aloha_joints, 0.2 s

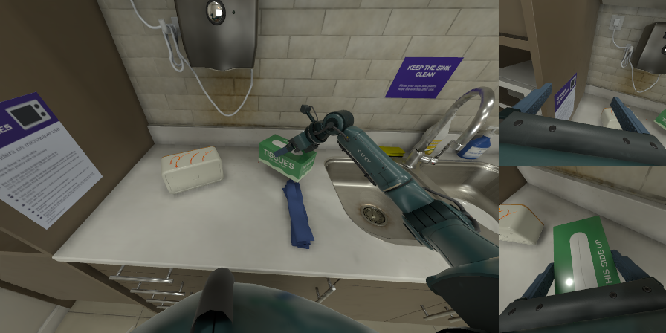R joints 47 40 -31 91 -117 71 -9, 612 -227 145, 56 41 -72, 59 -81 -1, 101. L joints 9 63 60 140 -108 90 21, 344 413 450, 98 6 -17, 4 -99 -10, 110. Torso joints 458. Base. Head -9 40. Camera 113 -13 495, 76 -11 -64, -15 -99 0
[0.164, 1.105, 1.055, 2.444, -1.883, 1.571, 0.359, 1.00, 0.824, 0.702, -0.539, 1.591, -2.039, 1.243, -0.160, 0.91, 0.458, 0.000, 0.000, 0.000, -0.150, 0.700]

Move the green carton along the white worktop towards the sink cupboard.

[0.165, 1.107, 1.055, 2.443, -1.882, 1.572, 0.359, 1.00, 0.825, 0.714, -0.529, 1.578, -2.142, 1.238, -0.034, 0.90, 0.457, 0.000, 0.000, 0.000, -0.148, 0.699]
